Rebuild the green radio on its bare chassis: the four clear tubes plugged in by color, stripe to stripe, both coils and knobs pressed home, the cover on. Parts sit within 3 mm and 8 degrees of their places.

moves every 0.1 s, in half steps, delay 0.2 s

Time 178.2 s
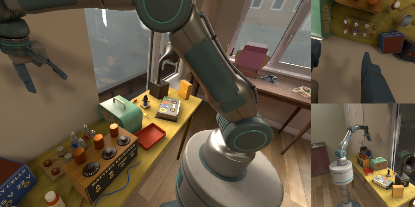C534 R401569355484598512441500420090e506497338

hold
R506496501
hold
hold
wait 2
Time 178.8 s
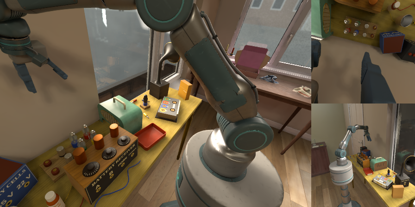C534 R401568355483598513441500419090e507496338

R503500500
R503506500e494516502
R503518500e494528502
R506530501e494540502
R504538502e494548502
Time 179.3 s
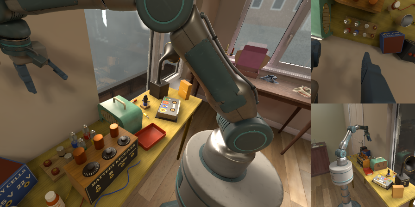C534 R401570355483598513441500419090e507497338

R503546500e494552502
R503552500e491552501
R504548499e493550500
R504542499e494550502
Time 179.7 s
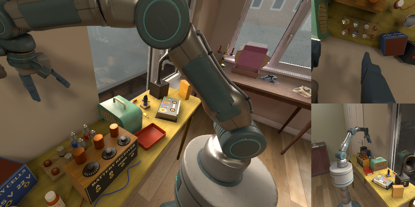C534 R401579355483598512441500419090e506505338

R503538500e494550502
R503536500e494550502
R504538502e494550502
R504542502e494550502
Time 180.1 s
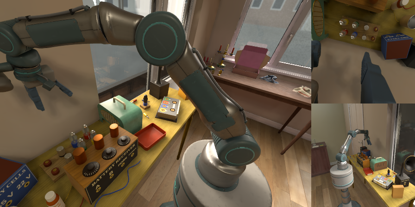C534 R401588355483598513441500419090e506514338

R503540500e494550502
R503540500e494550502
R504542499e494550502
R503542500e494550502
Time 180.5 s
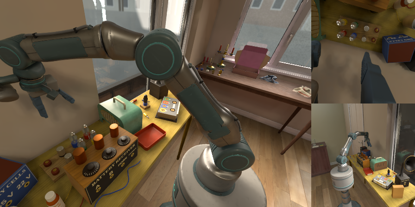C534 R401597355483598513441500419090e506523338

R503538500e494548502
R503536500e494548502
R504540502e494548502
R503538500e494548502
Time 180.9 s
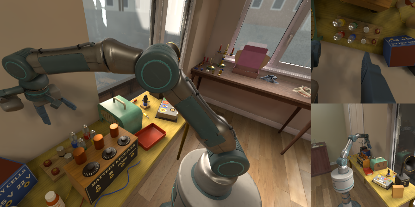C534 R401606355483598513441500419090e506532338

R503536500e494548502
R503536500e494548502
R504540499e494548502
R503534500e494548502
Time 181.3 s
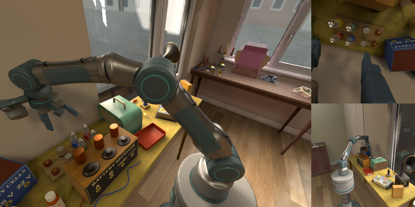C534 R401615355483598513441500419090e506540338

R503524500e496546501
R503512500e494530502
Re494514502
R503496500
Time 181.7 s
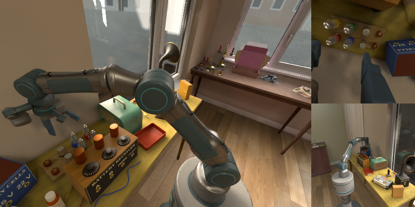C534 R401622355483598513441500419090e506549338

hold
hold
R509486506498488501500
R517470513497472502500
R526458521498454504500
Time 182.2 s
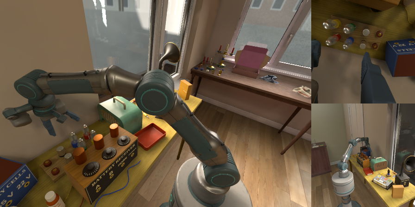C534 R401622355483598513441500419090e506550338

R533460527498442504500
R537466531496434504500
R540476534495432504460
R542486535495430505460
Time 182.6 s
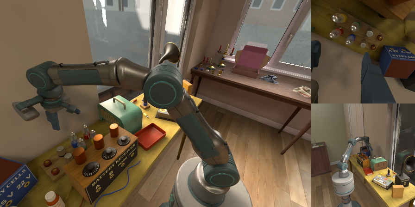C534 R405615359479598506467498406090e513544341

R541494533497428504460
R540502532496428504468
R539508529496428504500
R540514528497428503500
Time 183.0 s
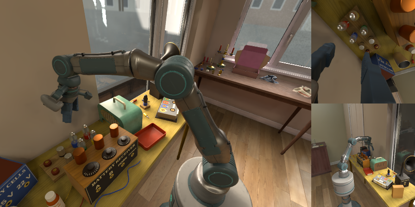C534 R413612366476597491516495401053e520540347

R539518527496428505500
R538524527495428504500
R535528527497428505500
R532534524497428506500
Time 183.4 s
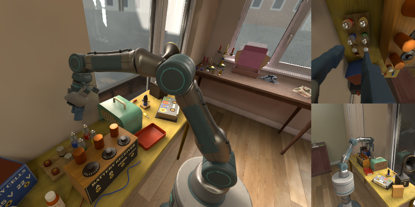C534 R420615372481595477563494422046e521541353

R532538520498428504500
R529544520498428504500
R526548519497430503500
R523552516497434503500
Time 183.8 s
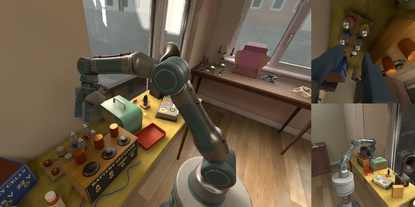C534 R427622378492594468593496464046e518545359

R523550515497440505500
R518546511498456504500
R513538509500472502500
R508520503500488500500
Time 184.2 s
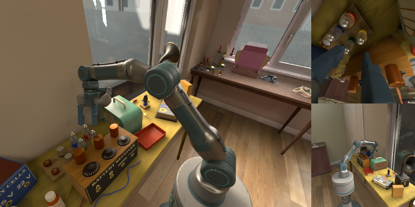C534 R431633381506593465599498511046e512552364

R504506499
hold
hold
hold
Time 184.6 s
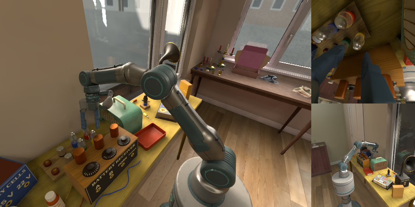C534 R433638383509593465597499523046e510554365

R500498498
R501498496
R499498496
hold
hold
